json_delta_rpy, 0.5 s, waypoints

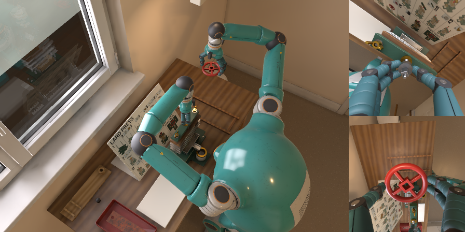R 408 -343 378, 0 0 -100, -100 -1 0, 85, tips 0 -52 145, 12 50 147, -12 49 147. L 383 -69 307, -5 0 -100, 52 -85 -3, 20, tips 0 18 145, 12 -20 147, -12 -18 146. Base. Camera -7 602 1511, 31 -45 -84, -84 -55 -1

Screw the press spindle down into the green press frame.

{"right": {"position": {"x": 0.6, "y": -0.2, "z": 0.7}, "rotation": {"roll": 0.5, "pitch": 0.2, "yaw": -0.4}, "grip": 0.56, "thumb": {"thumb_x": 0.0, "thumb_y": 30.3, "thumb_z": -3.9}, "index": {"index_x": 0.0, "index_y": -24.7, "index_z": -2.1}, "middle": {"middle_x": 0.0, "middle_y": -23.7, "middle_z": -2.1}}, "left": {"position": {"x": 1.0, "y": -1.7, "z": -0.4}, "rotation": {"roll": 0.5, "pitch": -1.2, "yaw": -61.5}, "grip": 0.05, "thumb": {"thumb_x": 0.0, "thumb_y": -24.9, "thumb_z": -12.9}, "index": {"index_x": 0.0, "index_y": 22.9, "index_z": -9.0}, "middle": {"middle_x": 0.0, "middle_y": 19.0, "middle_z": -7.9}}, "base": {"forward": 0.1, "left": 0.3, "turn_left": 0.0}}
